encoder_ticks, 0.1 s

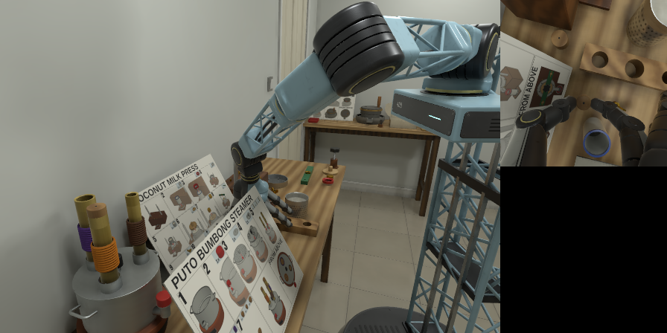R joints -47 87 -54 109 87 41 131, 618 -58 74, -3 -29 -96, -99 12 -1, 22, tips 0 -24 175, 30 126 156, 0 22 176, -30 126 155. Torso joints 768. Base. Camera 581 897 605, 4 -94 -34, -100 -4 -1
1514,3037,1435,3291,3038,2515,3544,22,0,-24,175,30,126,156,0,22,176,-30,126,155,768,0,0,2048

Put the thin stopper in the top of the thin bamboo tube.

1480,3009,1405,3288,3004,2525,3495,7,0,-19,174,30,126,156,0,15,175,-30,126,155,766,0,0,2048
